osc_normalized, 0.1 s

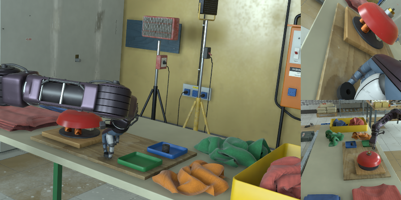R 423 -260 32, 0 0 -100, 49 87 0, 15, tips 13 19 104, 12 57 105, 6 36 56, -8 34 51, -18 33 45. Base. Camera -644 -1062 505, 84 51 -20, 53 -84 7

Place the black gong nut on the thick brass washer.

[0.022, 0.055, 0.053, 0.006, 0.011, 0.070, 0.99, 0.000, 0.000, 0.000, 0.000, 0.000, 0.000, 0.000, 0.000, 0.000, 0.000, 0.000, 0.000, 0.000, 0.000, 0.000, 0.000, 0.000, 0.000]
